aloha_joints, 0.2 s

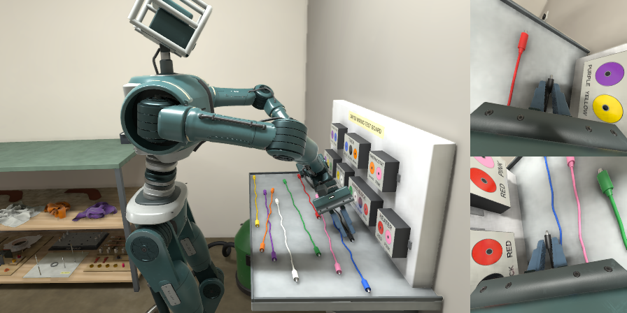R joints 82 11 -117 76 -123 84 -7, 550 -148 21, 35 -51 -78, -91 -1 -41, 15. L joints 89 28 -126 84 -124 74 -12, 552 280 24, 34 52 -78, 92 -2 39, 15. Torso joints 469. Base. Camera 263 -964 507, -4 96 -29, 100 3 -4
[1.546, 0.487, -2.204, 1.473, -2.163, 1.296, -0.201, 0.13, 1.437, 0.196, -2.051, 1.320, -2.140, 1.464, -0.127, 0.13, 0.469, 0.000, 0.000, 0.000]

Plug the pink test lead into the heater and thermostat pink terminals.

[1.504, 0.526, -2.155, 1.520, -2.202, 1.335, -0.199, 0.19, 1.432, 0.215, -2.056, 1.381, -2.140, 1.479, -0.091, 0.19, 0.474, 0.000, 0.000, 0.000]
